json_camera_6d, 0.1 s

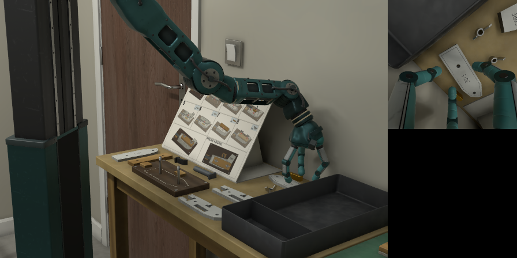R 317 133 1604, -1 96 27, -86 -15 49, 65, tips 0 -33 152, 48 28 153, -29 17 153. Base. Camera 607, 1 -96 -27
{"arm": {"position": [0.317, 0.133, 1.604], "rotation": [-0.509, 0.231, -0.829, -0.861, -0.148, 0.487], "gripper": 0.065, "thumb": [0.000, -0.033, 0.152], "index": [0.048, 0.028, 0.153], "middle": [-0.029, 0.017, 0.153]}, "base": [0.000, 0.000, 0.000]}

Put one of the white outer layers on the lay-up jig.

{"arm": {"position": [0.316, 0.140, 1.606], "rotation": [-0.511, 0.231, -0.828, -0.860, -0.148, 0.489], "gripper": 0.065, "thumb": [0.000, -0.033, 0.152], "index": [0.048, 0.028, 0.153], "middle": [-0.028, 0.016, 0.153]}, "base": [0.000, 0.000, 0.000]}
